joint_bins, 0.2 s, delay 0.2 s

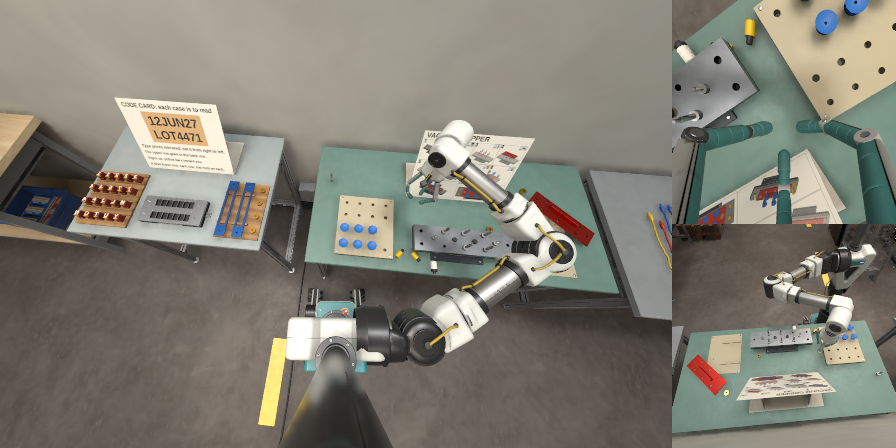R joints 108 62 -87 112 106 -104 30, 518 -319 176, -9 2 -100, 92 38 -8, 33, tips 0 -22 199, 20 12 200, -20 12 199. Torso joints 299. Base. Camera 100 -8 958, 36 1 -93, 1 -100 -1

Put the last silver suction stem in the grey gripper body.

130 118 130 123 130 127 133 49 128 127 128 128 128 128 128 128 128 128 128 128 128
